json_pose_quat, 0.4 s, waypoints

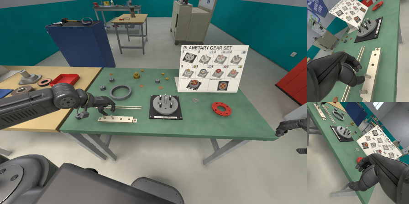R 353 -340 191, 0 0 -100, 82 58 0, 40, tips 13 13 105, 18 66 105, 3 65 105, -10 66 102, -23 68 92. L 370 323 77, 0 0 -100, -89 45 0, 19, tips 13 -23 104, 19 -55 105, 6 -55 105, -8 -34 56, -18 -33 50. Base. Head 16 47. Camera 127 21 495, 65 18 -74, 27 -96 0
{"right": {"position": [0.353, -0.340, 0.191], "rotation": [0.003, 0.460, 0.888, -0.001], "gripper": 0.040, "thumb": [0.013, 0.013, 0.105], "index": [0.018, 0.066, 0.105], "middle": [0.003, 0.065, 0.105], "ring": [-0.010, 0.066, 0.102], "little": [-0.023, 0.068, 0.092]}, "left": {"position": [0.370, 0.323, 0.077], "rotation": [0.002, -0.523, 0.852, 0.001], "gripper": 0.019, "thumb": [0.013, -0.023, 0.104], "index": [0.019, -0.055, 0.105], "middle": [0.006, -0.055, 0.105], "ring": [-0.008, -0.034, 0.056], "little": [-0.018, -0.033, 0.050]}, "base": [0.000, 0.000, 0.000], "head": [0.273, 0.827]}

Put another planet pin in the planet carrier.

{"right": {"position": [0.353, -0.341, 0.191], "rotation": [0.009, 0.458, 0.889, -0.002], "thumb": [0.013, 0.012, 0.105], "index": [0.018, 0.066, 0.106], "little": [-0.023, 0.067, 0.092]}, "left": {"position": [0.369, 0.323, 0.046], "little": [-0.017, -0.032, 0.050]}}
